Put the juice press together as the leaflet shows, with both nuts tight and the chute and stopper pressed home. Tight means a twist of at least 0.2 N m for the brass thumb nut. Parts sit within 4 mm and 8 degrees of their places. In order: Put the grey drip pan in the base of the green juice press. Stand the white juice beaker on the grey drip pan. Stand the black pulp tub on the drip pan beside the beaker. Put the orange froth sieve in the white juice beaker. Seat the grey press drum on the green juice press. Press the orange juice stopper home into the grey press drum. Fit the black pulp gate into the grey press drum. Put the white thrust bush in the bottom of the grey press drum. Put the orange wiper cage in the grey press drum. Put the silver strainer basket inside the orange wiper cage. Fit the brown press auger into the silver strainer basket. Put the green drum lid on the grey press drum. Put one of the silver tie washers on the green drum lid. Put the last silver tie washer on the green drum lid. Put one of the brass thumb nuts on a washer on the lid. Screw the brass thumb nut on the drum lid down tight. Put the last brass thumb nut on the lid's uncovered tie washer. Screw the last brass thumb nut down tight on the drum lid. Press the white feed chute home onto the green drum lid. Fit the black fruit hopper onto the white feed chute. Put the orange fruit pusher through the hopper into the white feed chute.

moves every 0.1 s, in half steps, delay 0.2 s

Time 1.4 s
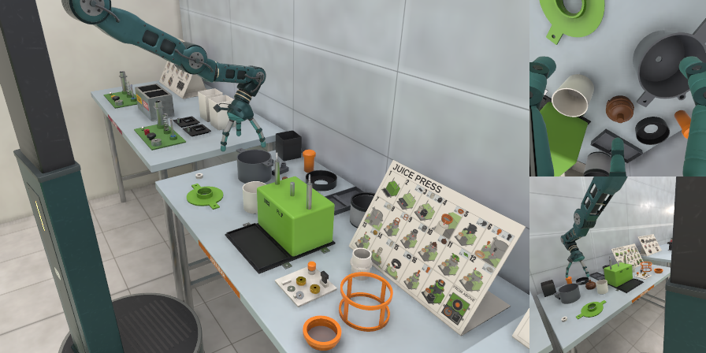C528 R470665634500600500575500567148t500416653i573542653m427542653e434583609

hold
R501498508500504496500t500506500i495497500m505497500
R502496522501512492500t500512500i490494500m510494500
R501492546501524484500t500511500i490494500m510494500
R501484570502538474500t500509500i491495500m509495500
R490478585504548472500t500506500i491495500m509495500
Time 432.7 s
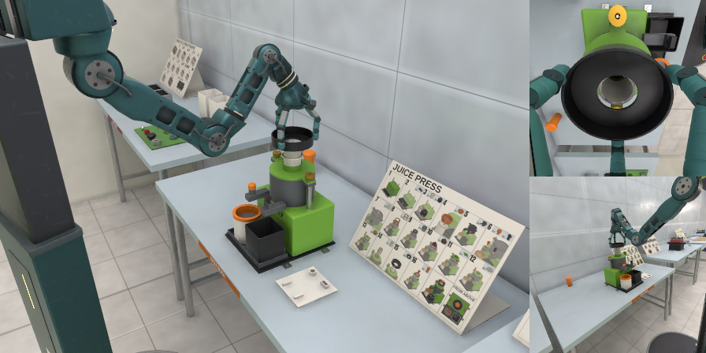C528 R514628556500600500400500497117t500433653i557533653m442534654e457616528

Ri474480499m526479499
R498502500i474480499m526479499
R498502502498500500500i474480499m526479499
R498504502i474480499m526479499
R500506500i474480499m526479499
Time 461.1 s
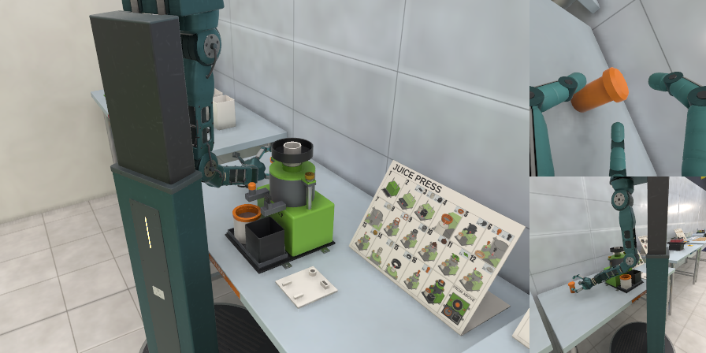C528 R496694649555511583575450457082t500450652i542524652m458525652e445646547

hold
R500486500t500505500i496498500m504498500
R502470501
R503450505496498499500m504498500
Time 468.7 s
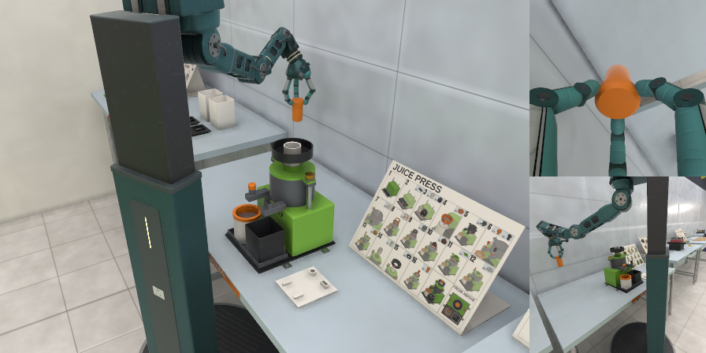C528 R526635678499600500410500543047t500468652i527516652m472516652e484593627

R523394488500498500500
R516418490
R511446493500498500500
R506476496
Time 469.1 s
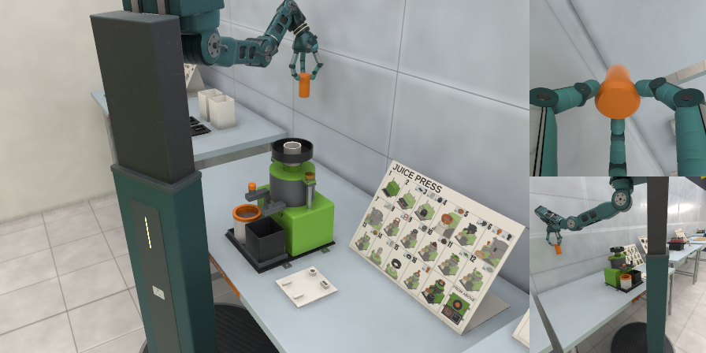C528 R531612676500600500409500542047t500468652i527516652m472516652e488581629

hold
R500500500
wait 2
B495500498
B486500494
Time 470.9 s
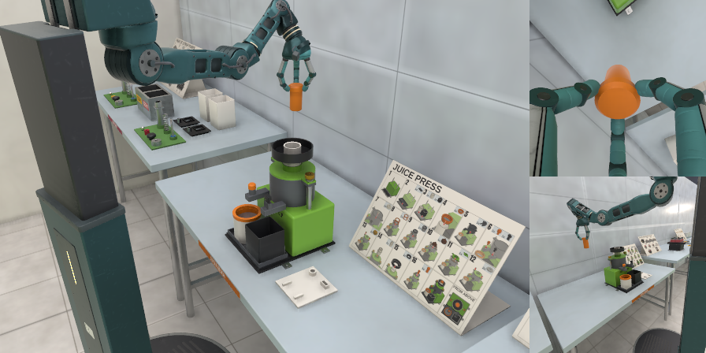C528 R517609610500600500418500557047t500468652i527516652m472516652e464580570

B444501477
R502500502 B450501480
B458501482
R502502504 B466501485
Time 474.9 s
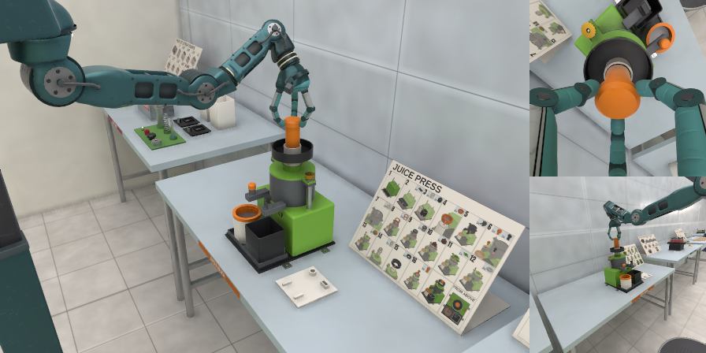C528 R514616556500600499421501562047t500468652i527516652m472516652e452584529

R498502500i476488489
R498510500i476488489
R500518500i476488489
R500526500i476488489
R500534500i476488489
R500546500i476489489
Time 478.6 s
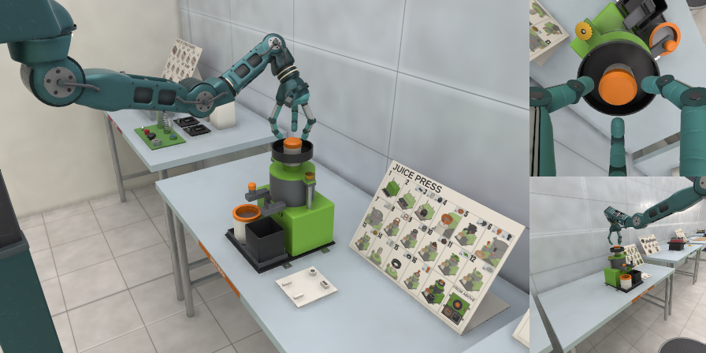C528 R514621556500600500421501562064t500460652i535520652m465520652e452586529

R500424498
R500442500
R498462500
R498482500
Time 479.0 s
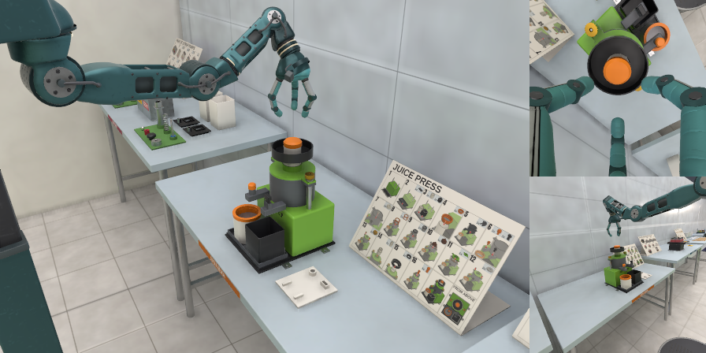C528 R514604556500600500421500562064t500460652i535520652m465520652e454575530

hold
hold
hold
hold
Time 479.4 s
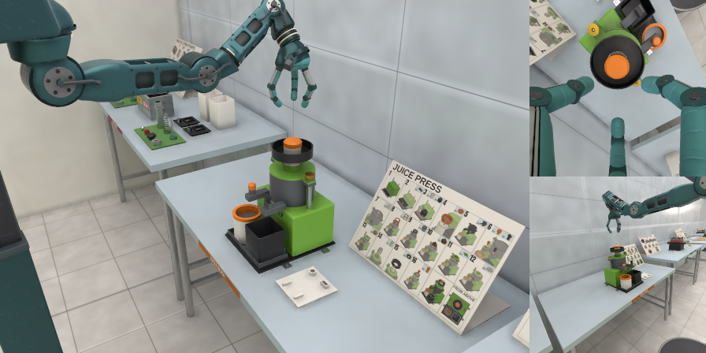C528 R514601556500600500421500562064t500460652i535520652m465520652e454574531

hold
hold
hold
hold
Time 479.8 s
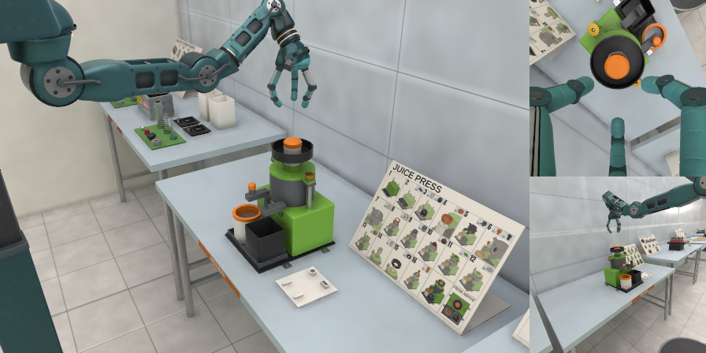C528 R514601556500600500421500562064t500460652i535520652m465520652e454574531

hold
hold
hold
hold
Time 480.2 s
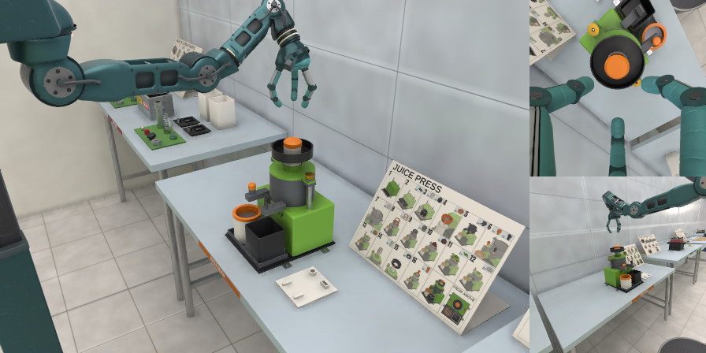C528 R514601556500600500421500562064t500460652i535520652m465520652e454574531

done
